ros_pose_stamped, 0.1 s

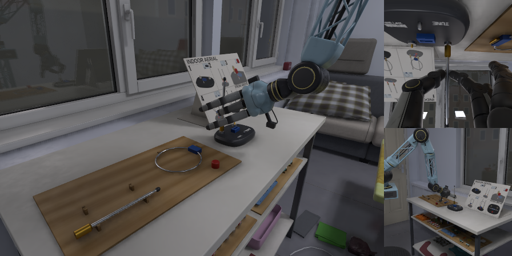R 715 -38 111, 83 28 -49, -30 95 3, 6, tips 0 -17 176, 30 100 173, 0 13 178, -30 100 174. Camera 152 457 352, 78 -50 -38, -54 -84 0
pose: {position: {x: 0.7149, y: -0.0380, z: 0.1115}, orientation: {x: -0.122, y: 0.854, z: 0.091, w: 0.497}}
gripper: {position: 0.0061}
thumb: {thumb_x: 0.0000, thumb_y: -0.0169, thumb_z: 0.1759}
index: {index_x: 0.0303, index_y: 0.0999, index_z: 0.1734}
middle: {middle_x: 0.0000, middle_y: 0.0125, middle_z: 0.1781}
ring: {ring_x: -0.0303, ring_y: 0.0999, ring_z: 0.1740}

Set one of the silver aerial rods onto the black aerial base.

pose: {position: {x: 0.7158, y: -0.0382, z: 0.1175}, orientation: {x: -0.141, y: 0.851, z: 0.102, w: 0.495}}
gripper: {position: 0.0088}
thumb: {thumb_x: 0.0000, thumb_y: -0.0189, thumb_z: 0.1759}
index: {index_x: 0.0303, index_y: 0.1000, index_z: 0.1733}
middle: {middle_x: 0.0000, middle_y: 0.0146, middle_z: 0.1781}
ring: {ring_x: -0.0303, ring_y: 0.0998, ring_z: 0.1741}
